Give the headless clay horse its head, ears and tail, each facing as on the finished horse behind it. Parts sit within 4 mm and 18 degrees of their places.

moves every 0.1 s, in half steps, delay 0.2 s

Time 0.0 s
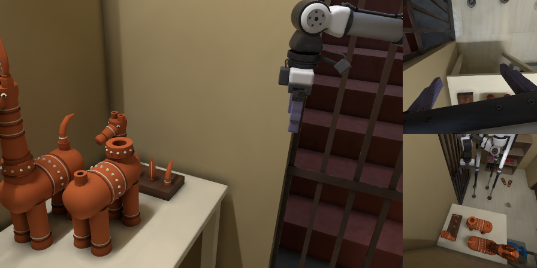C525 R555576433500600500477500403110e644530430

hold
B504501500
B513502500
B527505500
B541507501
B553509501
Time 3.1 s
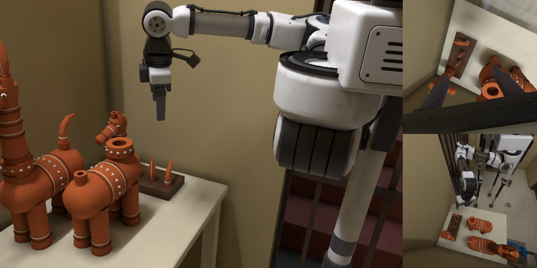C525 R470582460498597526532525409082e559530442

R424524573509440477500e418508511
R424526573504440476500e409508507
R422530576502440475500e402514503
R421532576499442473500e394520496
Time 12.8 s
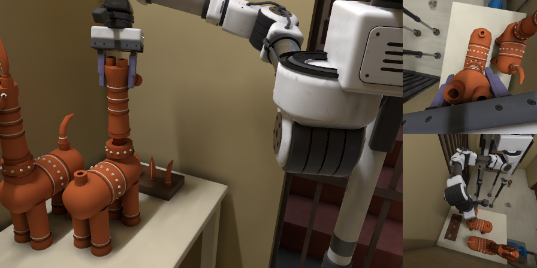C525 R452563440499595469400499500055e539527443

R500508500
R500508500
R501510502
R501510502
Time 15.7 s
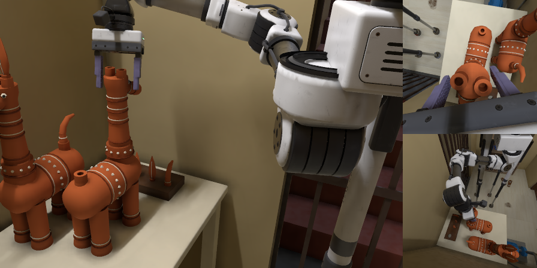C525 R452560443500595469400500500074e538527443

R502448541507494511460
R505486552511488518500
R509512560513484526500
R512536561515482527500
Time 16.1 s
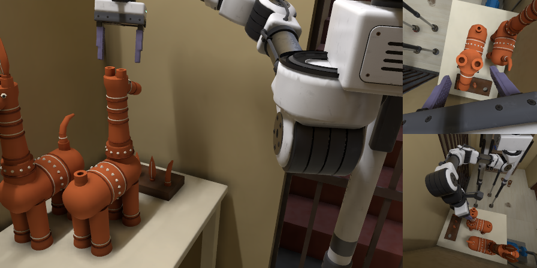C525 R452549451494596473400493496066e537522442

R511546559520480528500e554538509
R512554555521478526500e555540506
R514558552523478525500e557546506
R517562549522476523500e557552504
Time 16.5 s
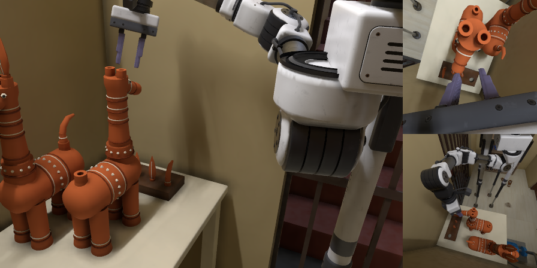C525 R455557463479596483405476480034e547530444

R518566545524476521500
R519570541525474518500
R520574536524474514500
R523578533526474512500e549554491
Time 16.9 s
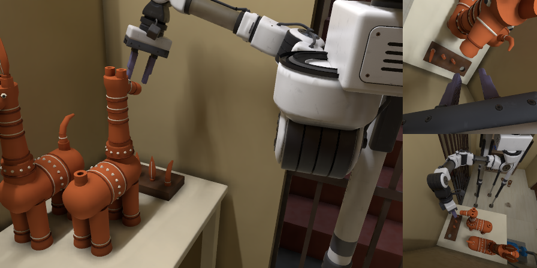C525 R458571473467594494415468459034e558541444

R523580527527472508500e547548490
R526582520526472506500
R526582514525470502500
R529590507524470498500e539546484
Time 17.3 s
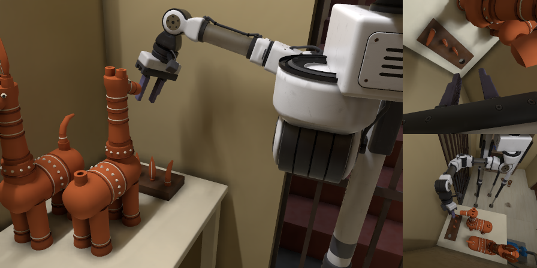C525 R463587479461592504427472437034e567552442

R527588501523470494500e531534486
R528592495523468492500e531538484
R525596493521468493500e525538485
R521598493519470493500
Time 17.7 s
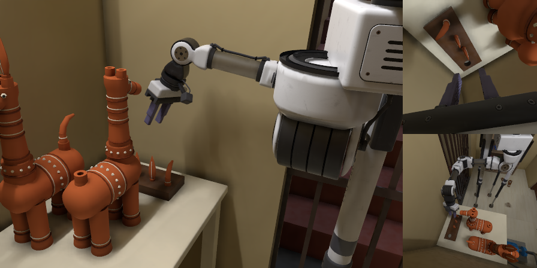C525 R469606479463592511443486419034e574561439

R517594495517472494500
R508578498514478496500
R502554499508486498500
R500528500
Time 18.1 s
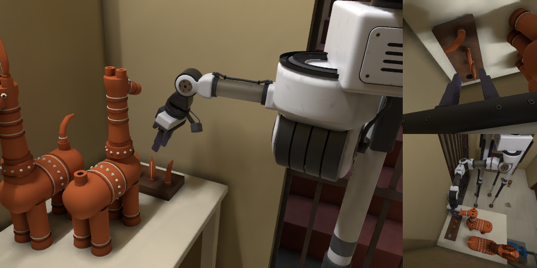C525 R472624478464592515460499409034e577569436

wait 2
R500500500
R498502501
R494514502500502500500e491498504
R487530505
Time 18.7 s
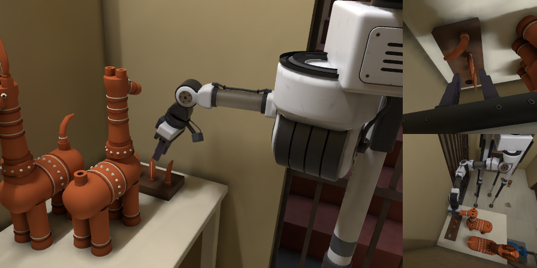C525 R472628478464592515462500408034e577571436

R481550507500502500500
R475562508500502500500
R475562508500502500500
R478554510
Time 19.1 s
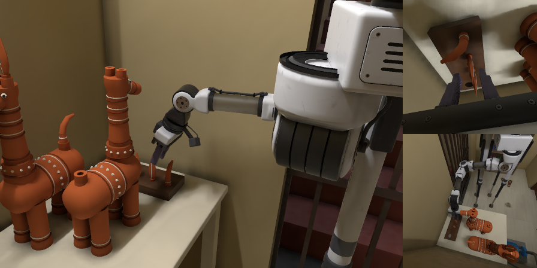C525 R469635479464592515461500408034e573575437

R484540508
R489528505
R494516502e492502502
hold
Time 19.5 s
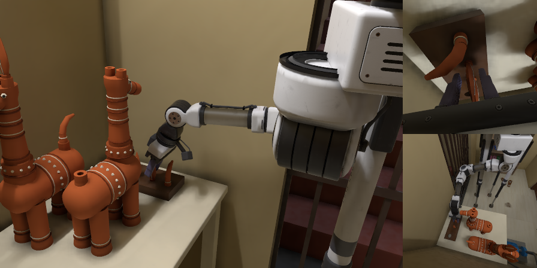C525 R465646481464592515460500408034e568580437

hold
R500498500500502500473
hold
R500500500500500500500
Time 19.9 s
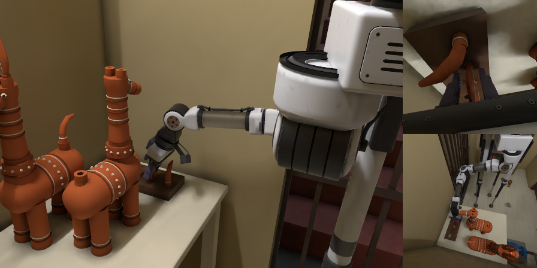C525 R464647481464592516460500408034e568579437

hold
hold
hold
hold
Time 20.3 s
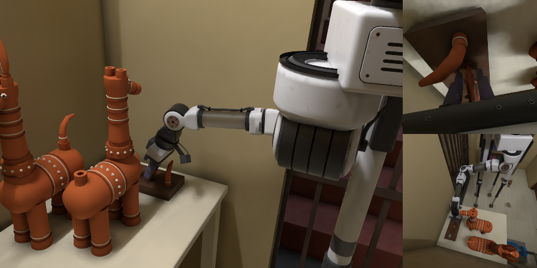C525 R464647481464592516460500408013e568579437

hold
R500500500500500500495
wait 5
R500480500
R500456500
R500430500
R500420500e507458511
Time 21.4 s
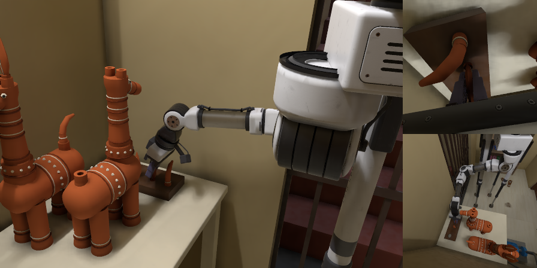C525 R464644481464592516460500408011e568578438

R500428500e506460509
R500448500e502468508
R500472500e499484504
hold
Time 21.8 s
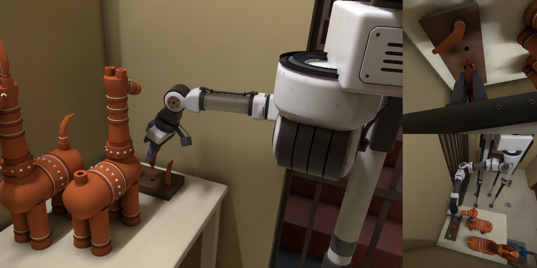C525 R465630481464592516460500408011e570570439

hold
hold
R500480494
R502454485
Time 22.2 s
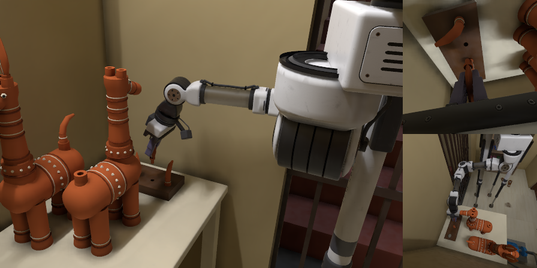C525 R464628481464592516460500408011e570570439

R508424483
R514408484e519452501
R517396487e519444501
R516392492e516444500
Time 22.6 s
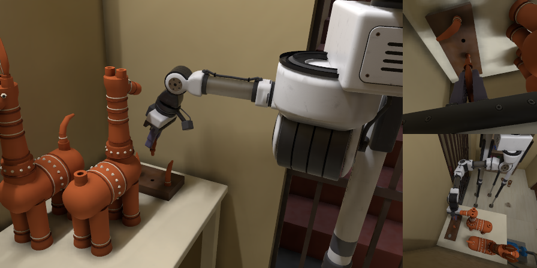C525 R466614478464592516460500408011e572564440

R513390493e505442503
R508390492
R503390489500502500500
R496388486e490440503
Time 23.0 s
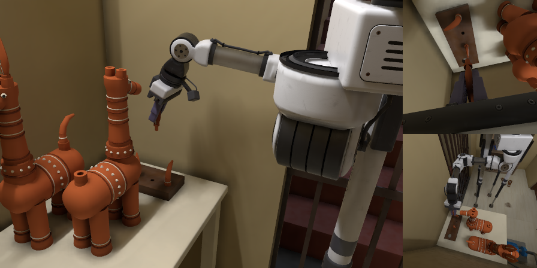C525 R469592476464592516460500409011e575552440

R491392482e486434502
R484394477
R478398471
R470400464
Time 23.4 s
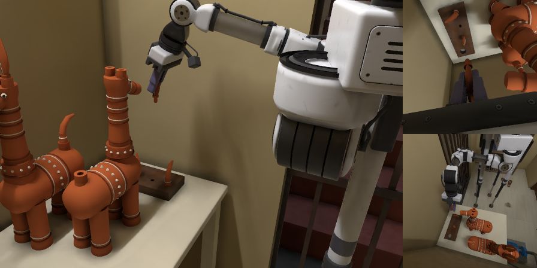C525 R467569473464592516459500409011e572540440

R464406456499502498500e459440502
R458414449e456436499
R451424438e454442497
R445436432e450450497
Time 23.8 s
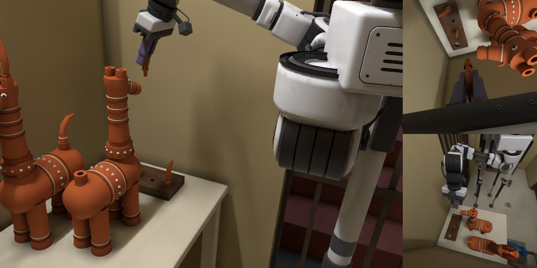C525 R460549464465592517458500409011e564528441

R442452428e448458497
R445470430e451466496
R459494445
R474512463
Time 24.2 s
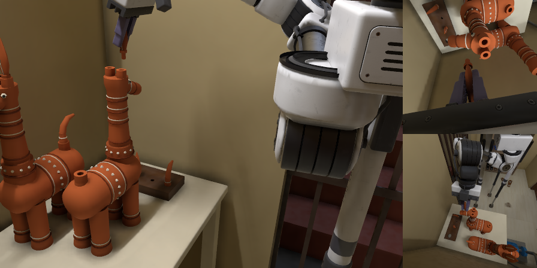C525 R449539450465592517458500409011e553519440

R488514485
hold
hold
hold
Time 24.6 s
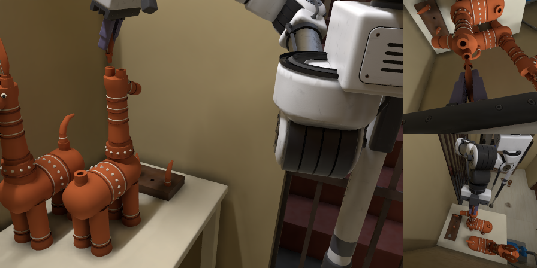C525 R445541445465592516458500409011e550518440

R500502500
R500506500
R498510501
R499510502
R501510502
R500510500
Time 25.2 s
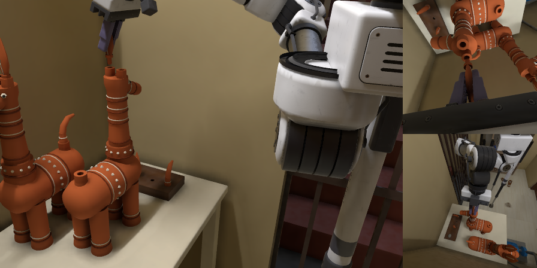C525 R445542445465592516458500409011e550519440

R500510500
R500510500
R500510500
R500510500
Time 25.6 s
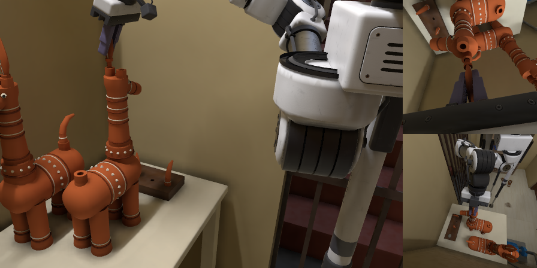C525 R445544445465592516458500409011e551520441

R500512500
R500512500
R500510500
R500510500e506498498
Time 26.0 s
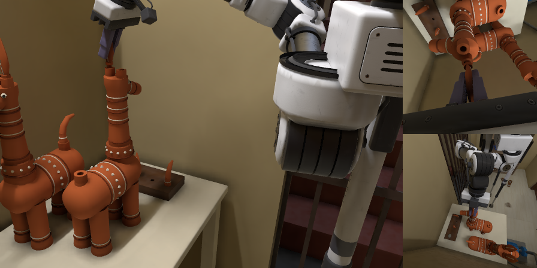C525 R445546445465592516458500409011e551522441

R500508500
hold
hold
R500500500500500500500
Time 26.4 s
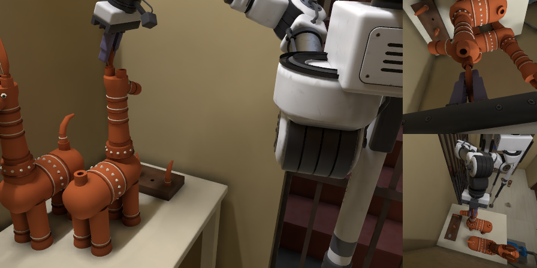C525 R445548445464592517458500409011e552521441

hold
hold
hold
R500500500500500500516
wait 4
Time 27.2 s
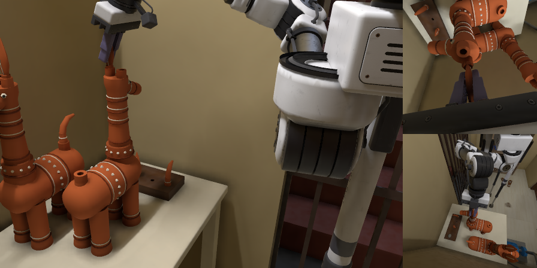C525 R445548445464592517458500409020e552521441

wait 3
R517490494
R533476485
R552458476
R561452472e547480484
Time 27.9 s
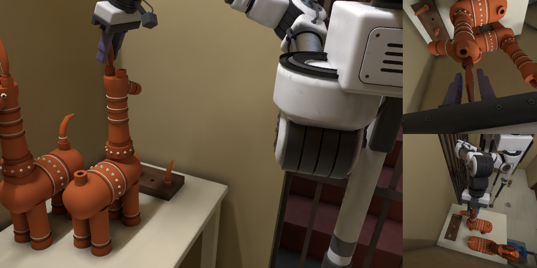C525 R447546444464592517458500409027e554521440

R567464479499500498500e553486482
R564488494499500498507e554502486
R560526516501498498500e556526492
R554558532
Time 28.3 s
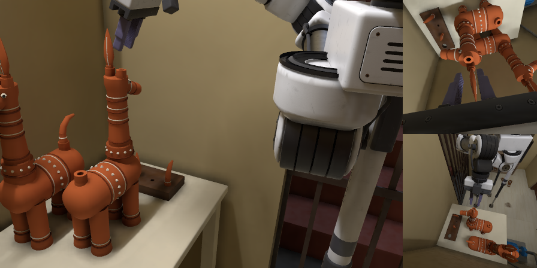C525 R459538440464592517458501409027e565519437

R540580543
R528590551500498500500e538564503
R516596554e532562502
R510596553e523558502
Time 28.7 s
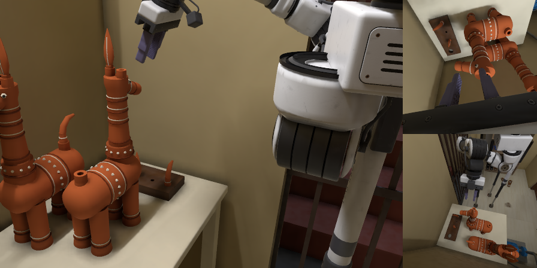C525 R469551447465592517459501409034e575530437

R503596551501498502500e513558503
R501594551e513562503
R499596552501500504500e508560500
R495594551e503558503
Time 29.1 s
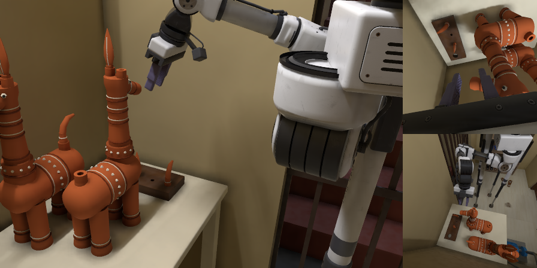C525 R471571457464592517460501408034e579543438

R491596552501498502500
R486592551501498504500e492552502
R486600549e488550503
R483596548503500503500e486552502
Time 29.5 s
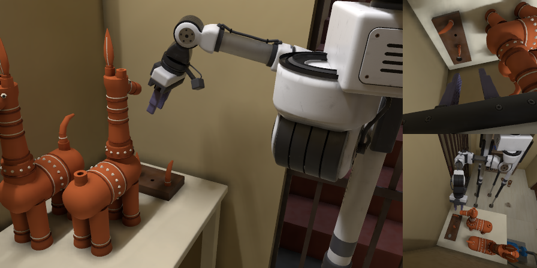C525 R470590468462591516461501408034e578555438

R479598545e476552504
R476596541501500504500e474550503
R472594534e468548504
R473584530501500502500e469546502
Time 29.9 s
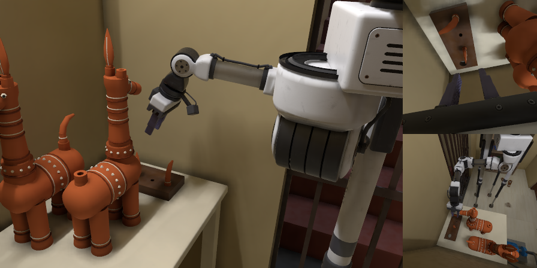C525 R466610477461590517462501408034e574565439

R474566521e470532504
R483546513
R489522505
R496508501
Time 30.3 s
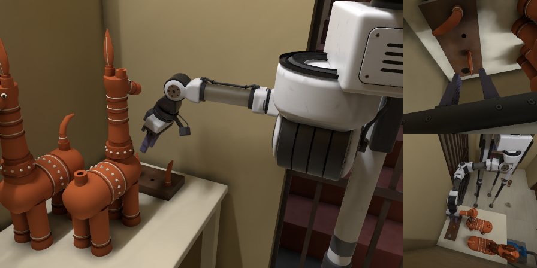C525 R461627483460590517462500408034e568572440

hold
R500500500
R498502501
R495514503
R487530505500502500500
